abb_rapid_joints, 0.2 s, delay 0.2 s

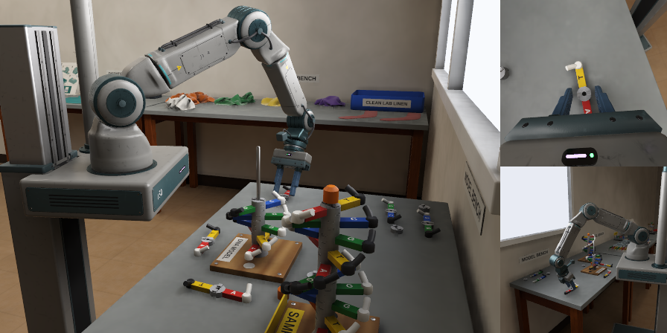R joints -32 59 12 89 -25 61 -7, 445 271 808, -19 -43 -88, -91 41 0, 43. Torso joints 564. Base. Camera 489 -999 1253, -11 95 -28, 99 11 -1
MoveAbsJ [-32.5,59.1,11.9,89.2,-24.9,61.3,-7.0], vmax, fine, tool0;
g_MoveTo 42.8;
Set_torso [563.6];
Set_base [0.0,0.0,0.0];

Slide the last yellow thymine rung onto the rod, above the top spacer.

MoveAbsJ [-32.7,60.4,11.6,88.7,-25.1,60.4,-6.8], vmax, fine, tool0;
